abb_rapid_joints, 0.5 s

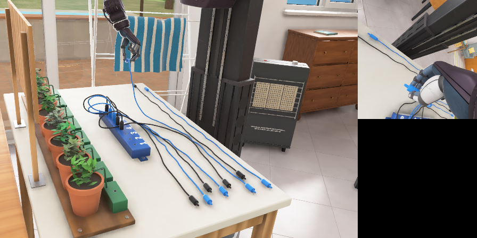R joints 62 80 -110 133 81 -48 -104, 224 -211 192, 32 10 -94, -79 57 -21, 8, tips 13 27 104, 20 48 105, 6 49 105, -9 36 47, -18 35 43. Torso joints 841. Base. Camera 1025 857 536, -66 -63 -40, -72 69 9
MoveAbsJ [61.7,79.7,-109.6,133.1,80.6,-47.6,-104.1], vmax, fine, tool0;
g_MoveTo 8.3;
Set_thumb [12.9,27.3,104.2];
Set_index [20.1,47.8,105.0];
Set_middle [5.6,48.7,104.9];
Set_ring [-8.5,35.7,46.9];
Set_little [-18.2,34.8,43.0];
Set_torso [841.4];
Set_base [0.0,0.0,0.0];

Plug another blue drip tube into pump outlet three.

MoveAbsJ [55.3,75.1,-107.8,134.6,50.7,-28.0,-73.8], vmax, fine, tool0;
g_MoveTo 0.0;
Set_thumb [14.5,49.4,95.0];
Set_index [18.1,36.6,100.3];
Set_middle [4.9,38.2,99.2];
Set_ring [-8.7,35.9,46.5];
Set_little [-17.7,34.1,43.6];
Set_base [0.1,0.1,0.0];
